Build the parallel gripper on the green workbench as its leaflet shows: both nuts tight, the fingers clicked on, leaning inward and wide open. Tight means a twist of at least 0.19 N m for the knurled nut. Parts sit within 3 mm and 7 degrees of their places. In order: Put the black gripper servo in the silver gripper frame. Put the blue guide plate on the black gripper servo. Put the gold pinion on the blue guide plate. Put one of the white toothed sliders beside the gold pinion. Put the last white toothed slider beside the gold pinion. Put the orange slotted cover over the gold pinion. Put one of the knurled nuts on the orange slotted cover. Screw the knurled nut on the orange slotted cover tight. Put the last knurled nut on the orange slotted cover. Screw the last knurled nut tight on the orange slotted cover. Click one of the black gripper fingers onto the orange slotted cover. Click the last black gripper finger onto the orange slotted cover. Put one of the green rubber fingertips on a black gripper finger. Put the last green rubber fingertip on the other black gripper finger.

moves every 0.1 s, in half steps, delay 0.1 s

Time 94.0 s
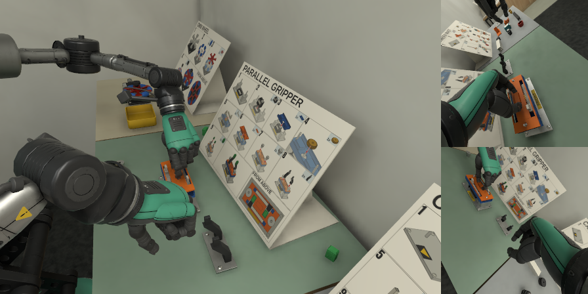C533 R477591328500600500566500575007t515531624i515563625m507544574r490540566l479539560e413558244 L472610396499600499460501592013t513473624i515436625m506455562r490457556l478458551e399563470

hold
hold
hold
Lt504479494
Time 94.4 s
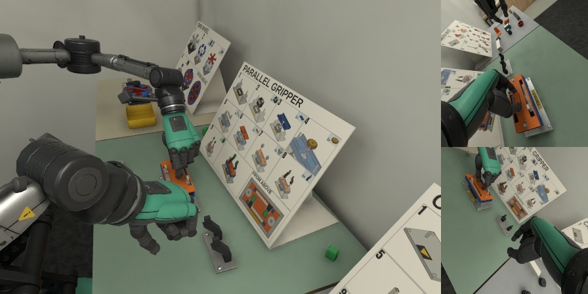C533 R477591328500600500566500575007t515531624i515563625m507544574r490540566l479539560e413558244 L473610396498600498460501592013t513473624i515436625m506455562r490457556l478458551e399564470

hold
L500500500502494499500
L498500501502490499500
L498500501501490497500t505478494i503519494
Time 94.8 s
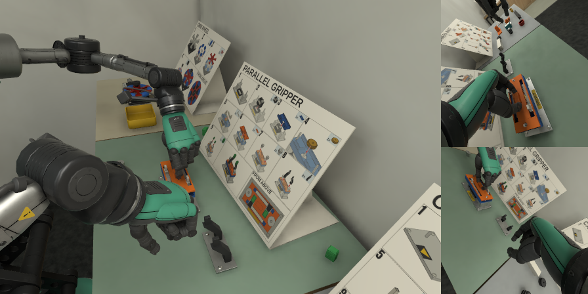C533 R478591328500600500566500575007t515531624i515563625m507544574r490540566l479539560e413558244 L473610396499600499458500591013t513473624i515436625m506455562r490457556l478458551e399563470

L500500500501492497500
L501506502
L501508502
L500506500502498499500
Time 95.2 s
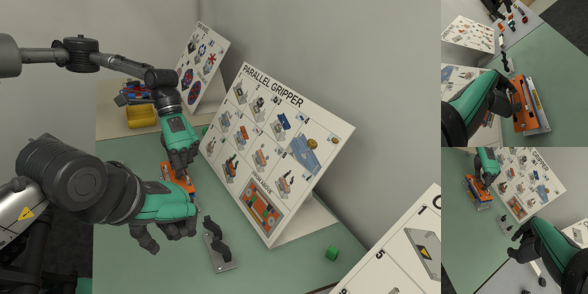C533 R477591328500600500566500575007t515531624i515563625m507544574r490540566l479539560e413558244 L472611396500600499454501589013t512473624i515436626m506455562r490457556l478458551e398563471

L500504500t507479493
hold
hold
L500500500
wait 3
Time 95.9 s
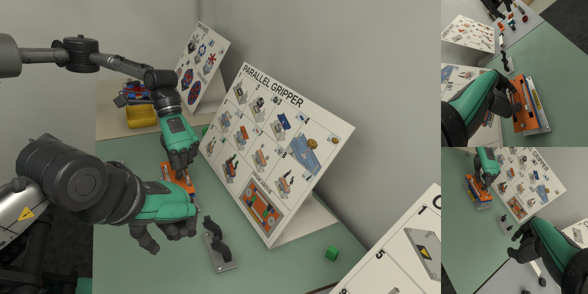C533 R477591328500600500566500575007t515531624i515563625m507544574r490540566l479539560e413558244 L472611396500600500454500589013t513473624i515436626m506455562r490457556l478458551e398563471

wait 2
Lt508478494
hold
L500500500500500500500t506485496i502513496
L500502500t502495499i501504499
L500504500t500501500i500499500
Lt500501500
Lt500502500i499498500
L501504502t500502500i499497500
Lt501506500i500492500m500501502r500501502l500501501
Lt502507500i500490500m500501507r500502503l500502504
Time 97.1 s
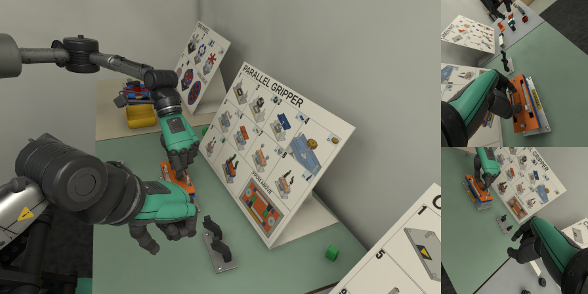C533 R477591328500600500566500575007t515531624i515563625m507544574r490540566l479539560e413558244 L473611396500600499454501589017t512476624i515434625m506455562r490457556l478458551e398563471

Lt503506500i500490500m500501508r500503505l500501503
Lt503504500m500501507r500501506l501501505
Lm500500505
Lt501499500i499500500m500500504r500500505l501501505
